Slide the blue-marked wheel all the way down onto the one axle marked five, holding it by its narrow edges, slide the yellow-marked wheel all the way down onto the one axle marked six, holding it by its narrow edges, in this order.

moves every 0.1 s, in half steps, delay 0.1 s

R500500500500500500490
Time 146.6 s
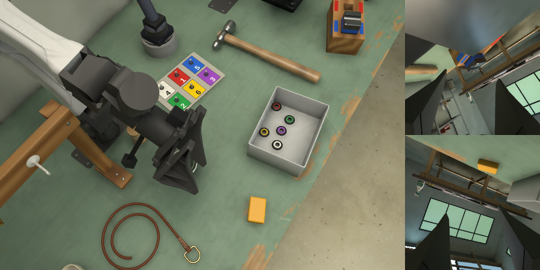C564 R489646300573552456519547586075 L565646431553570452584450521075

R509500513502494508500
R524500530507486521486
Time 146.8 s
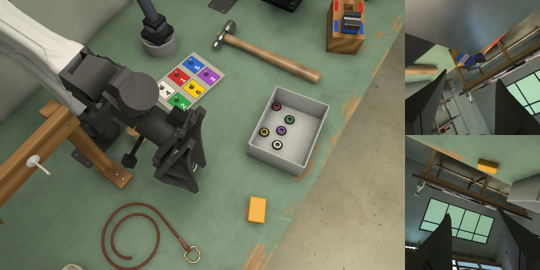C564 R489646300573552456518547586065 L565646431553570452584450521075

R541500553509476536500
R555500570509466545490
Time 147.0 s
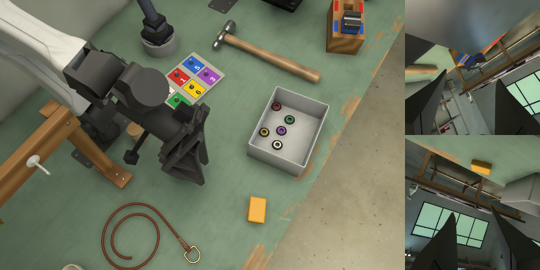C564 R491646304571559461510546588054 L565646431553570452584450521075

R566502582501460538500
R569502588492456523490
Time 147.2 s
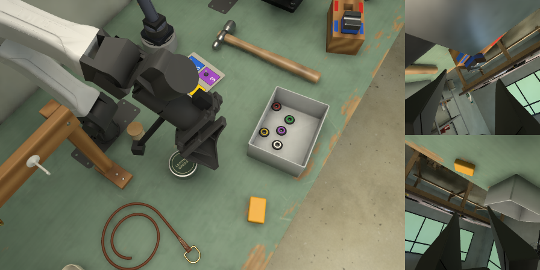C564 R497645311565570471492544590044 L565646431553570452584450521075

R567506584492456527500
R563512577497460549500
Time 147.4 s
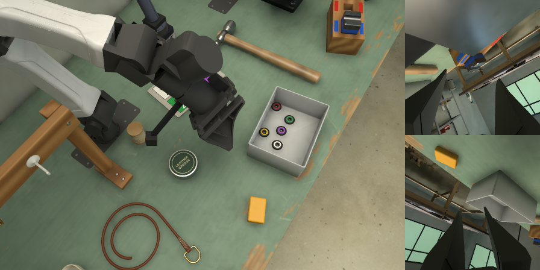C564 R503646319564574479476545586034 L565646431553570452584450521075

R556520569501462568500
R546526564505466575500
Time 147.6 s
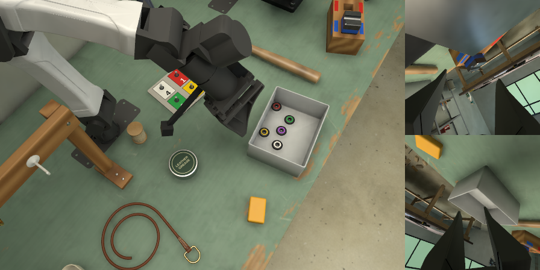C564 R509647327552584486458540581034 L565646431553570452584450521075

R540526556504470573500
R534524545502474565500
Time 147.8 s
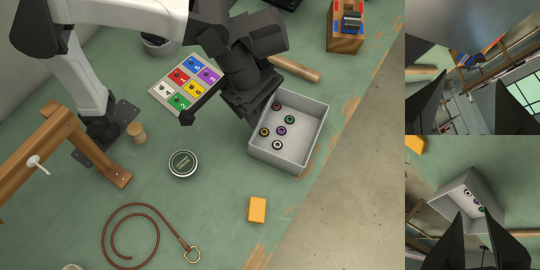C564 R514649332531595491440526576034 L565646431553570452584450521075

R528518535500478555500
R522514527502482545500
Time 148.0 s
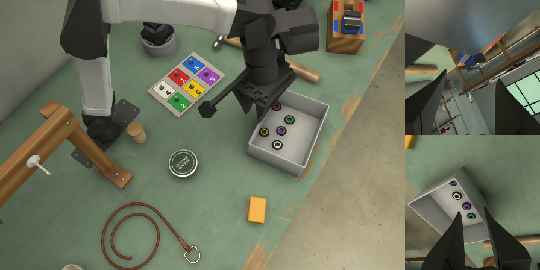C564 R517651336511599493430513570034 L565646431553570452584450521075

R515510519501488531500
hold
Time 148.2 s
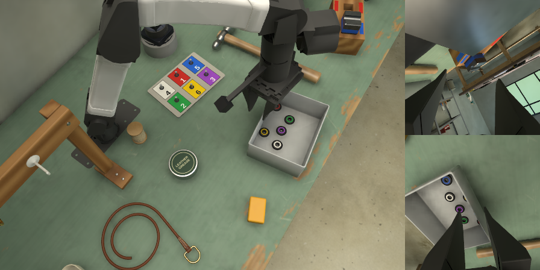C564 R519652339498600493425503567034 L565646431553570452584450521075

hold
hold
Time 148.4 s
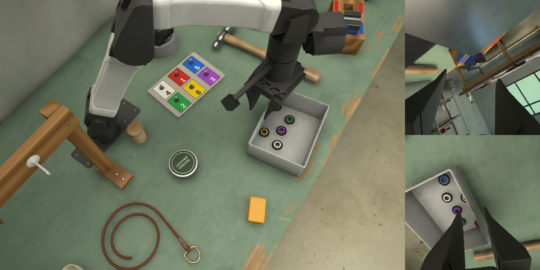C564 R519652339494600493425500566034 L565646431553570452584450521075

hold
R511506483506490499500
R521512463511482499500
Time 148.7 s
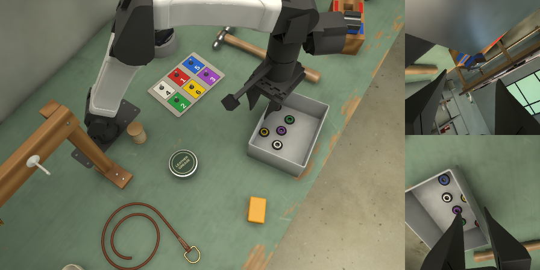C564 R519652339494600493425500566034 L565646431553570452584450521075

R529518445515474499500
R532524437515472499500
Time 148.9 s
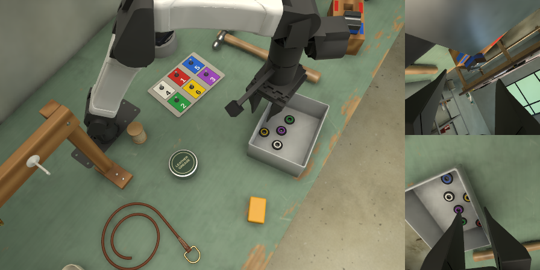C564 R521653336495600496421498562034 L565646431553570452584450521075

R522538445514476504500
R508552461511484508500
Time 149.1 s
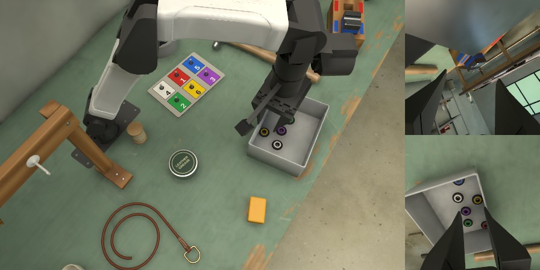C564 R524655330495600500416496554034 L565646431553570452584450521075

R495558475508492510500
R490558485504498507500
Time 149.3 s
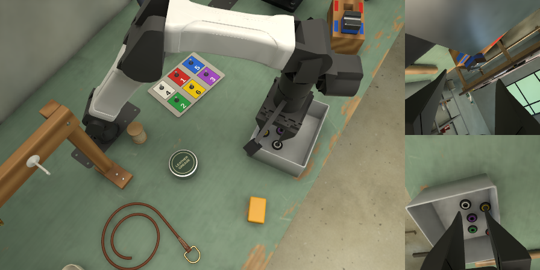C564 R525660326492600504413492549034 L565646431553570452584450521075

R490550490
R494540494
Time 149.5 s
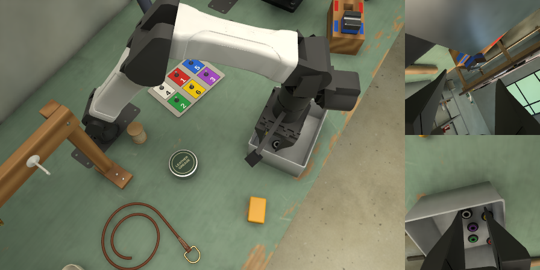C564 R524665325490599505413489548034 L565646431553570452584450521075

R498526496
hold
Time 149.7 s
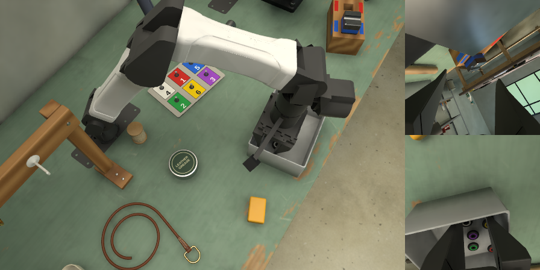C564 R523669324489599505413488548034 L565646431553570452584450521075

hold
hold
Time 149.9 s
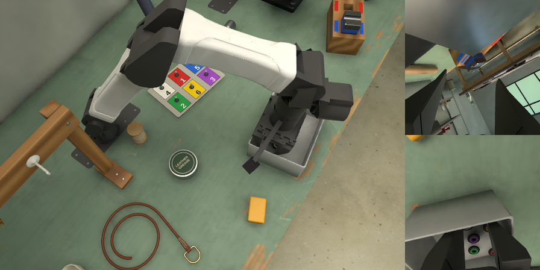C564 R523670324489599505413488548034 L565646431553570452584450521075

hold
R502512499500498500500
R501522497500496500500
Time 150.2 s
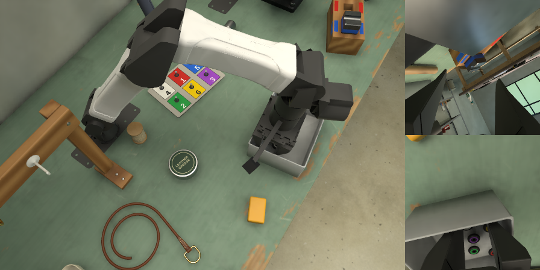C564 R523671324489599505413488548034 L565646431553570452584450521075

R501526497
R501522497
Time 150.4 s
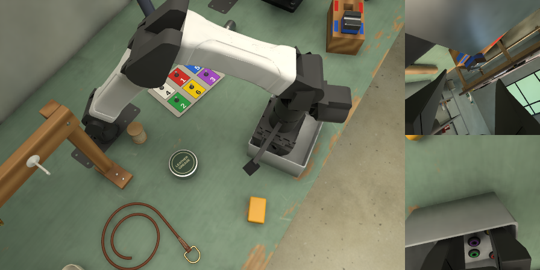C564 R523673323489599505413488547034 L565646431553570452584450521075

R502514499
hold
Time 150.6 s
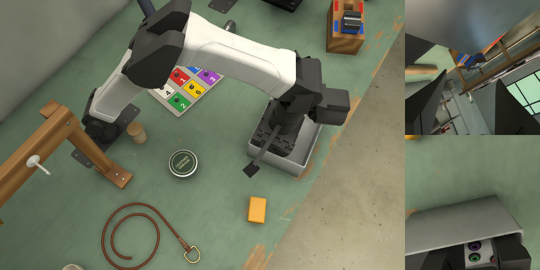C564 R523675323489599505412488547034 L565646431553570452584450521075

R499504498
R499504498500500500495
hold
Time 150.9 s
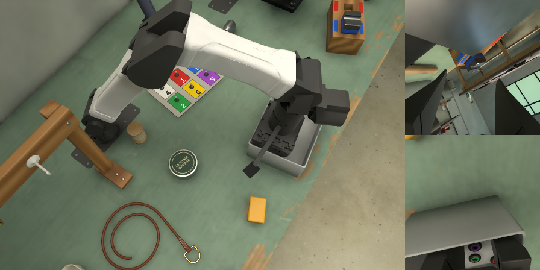C564 R523675323490599505412488547034 L565646431553570452584450521075

R500504500498498501495
hold
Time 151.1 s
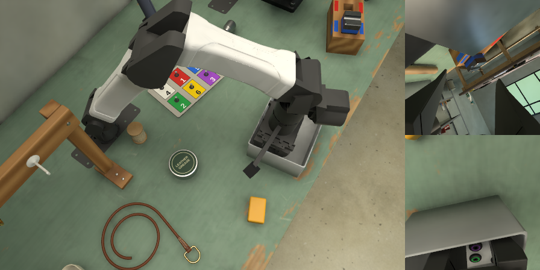C564 R524675323490599505412489547029 L565646431553570452584450521075

R497504499501500502495
R497504499501500502500
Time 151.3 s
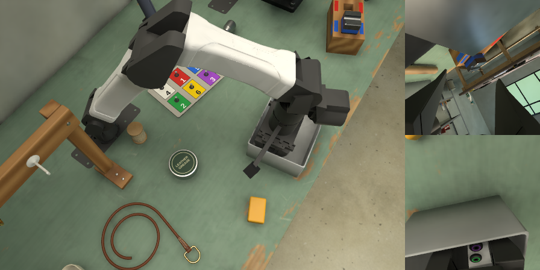C564 R524675323490599504412489546025 L565646431553570452584450521075

hold
hold
R499478503
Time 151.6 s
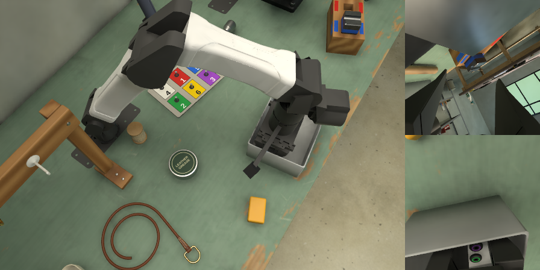C564 R524675323490599504412489547025 L565646431553570452584450521075

R500452504500500500500
R508422510498502496500
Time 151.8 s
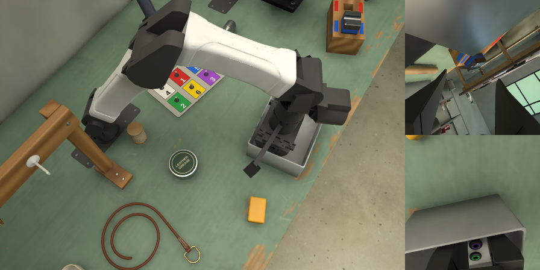C564 R524673323489599505412489546025 L565646431553570452584450521075

R511406519497502490500
R499410539496502484500
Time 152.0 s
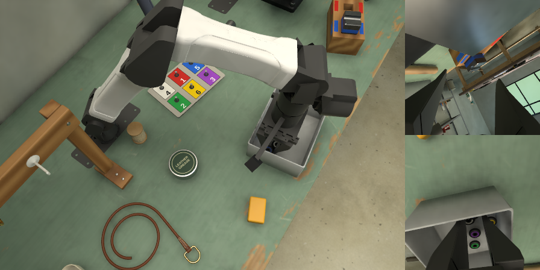C564 R525665324491600504412490547025 L565646431553570452584450521075

R480428559497502481500
R457454576499504482500
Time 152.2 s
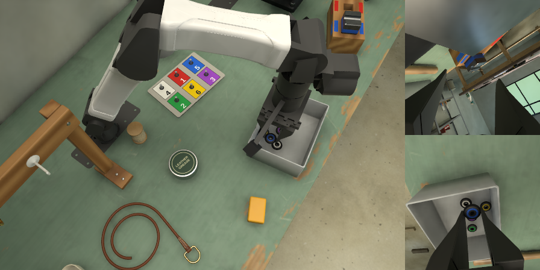C564 R524657329497600503412496548025 L565646431553570452584450521075

R440476586503504485500
R429490591506504485500
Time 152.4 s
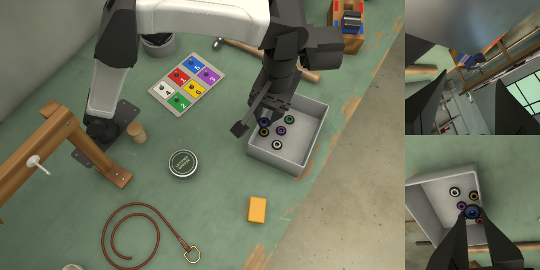C564 R520653336503600503413501549025 L565646431553570452584450521075

R428494594506504485500
R430498598506504485500
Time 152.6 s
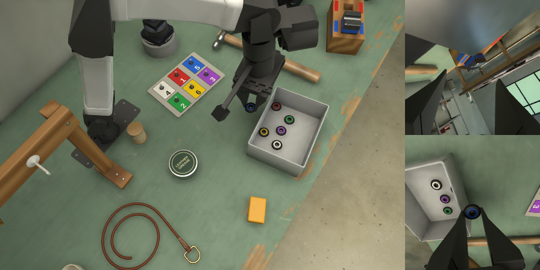C564 R513652345508600505413505549025 L565646431553570452584450521075

R434502600504506486500
R438512595502506495500
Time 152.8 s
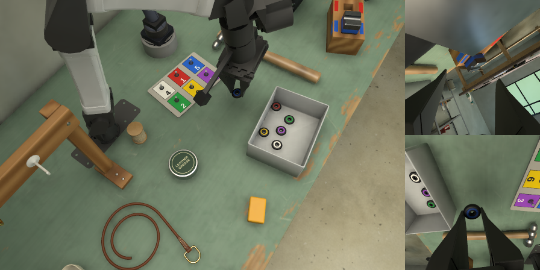C564 R507652354514599507414508551025 L565646431553570452584450521075

R440520590499506503500
R441532587498504513500
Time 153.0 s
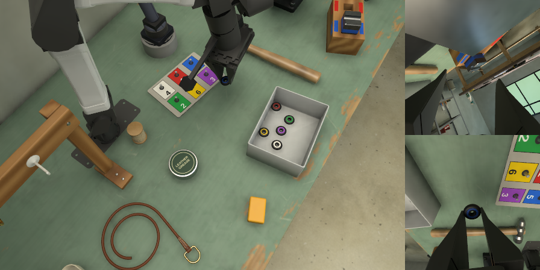C564 R501653363515599507415509552025 L565646431553570452584450521075

R441538587496504518500
R442542585494504519500
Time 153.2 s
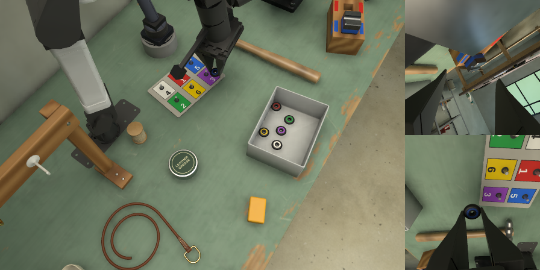C564 R496656371511599507415506553025 L565646431553570452584450521075

R441542580494504519500
R448538572495504516500
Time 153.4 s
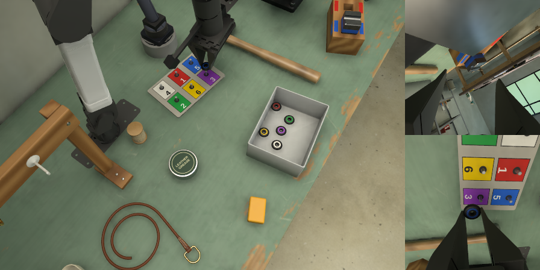C564 R490660379505600505416501554025 L565646431553570452584450521075

R455532564496504514500
R465524553497502511500
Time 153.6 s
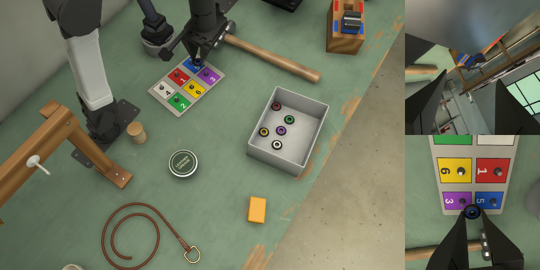C564 R485664386500600503417498555025 L565646431553570452584450521075

R473520542499502510500
R485512527
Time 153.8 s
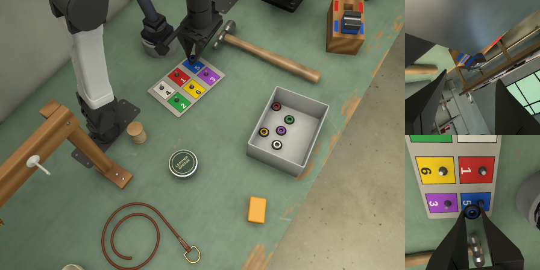C564 R482666390496600502417496556025 L565646431553570452584450521075

hold
hold
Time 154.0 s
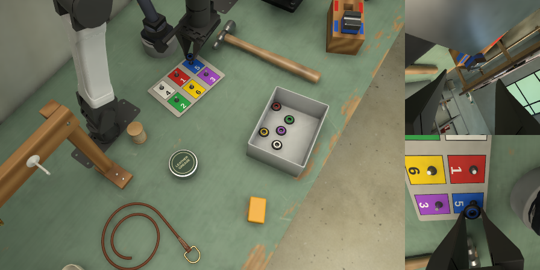C564 R481667393494600502417494556025 L565646431553570452584450521075

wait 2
R499506507
R500510512504500500500
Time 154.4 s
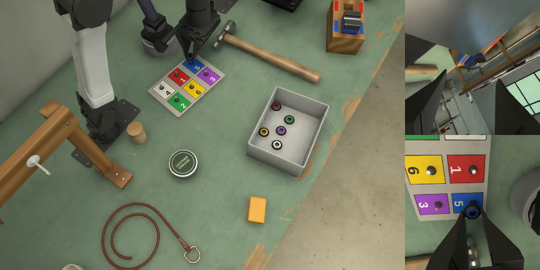C564 R481667393494600502417494556025 L565646431553570452584450521075

R501512511
R499510507504500500500
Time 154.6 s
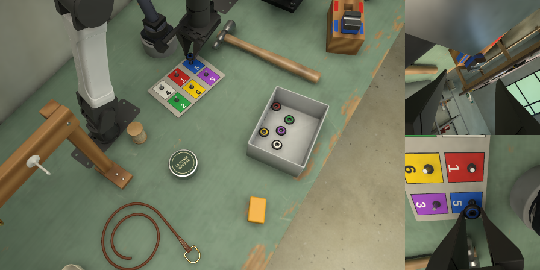C564 R481668394495600503417494556025 L565646431553570452584450521075

R500506504
hold
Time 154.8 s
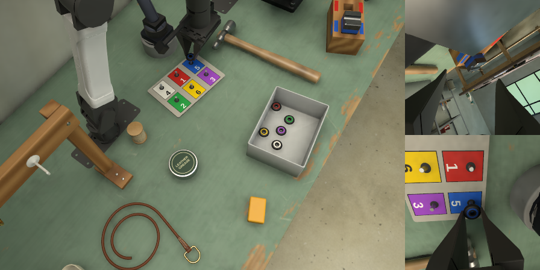C564 R481669394495600504417493556025 L565646431553570452584450521075

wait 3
R497502499
R497504499
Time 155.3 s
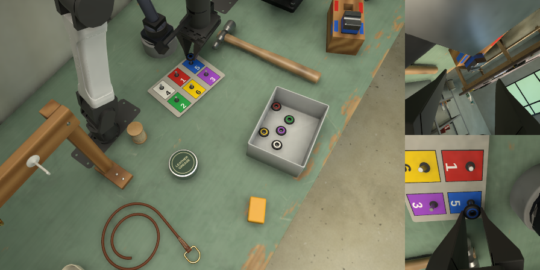C564 R481669394495600505417493556025 L565646431553570452584450521075

R497504499
hold
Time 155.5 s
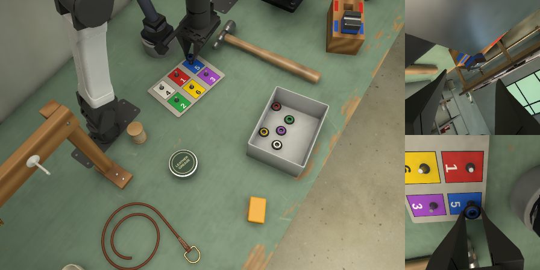C564 R481669394495600505417493556025 L565646431553570452584450521075

hold
hold
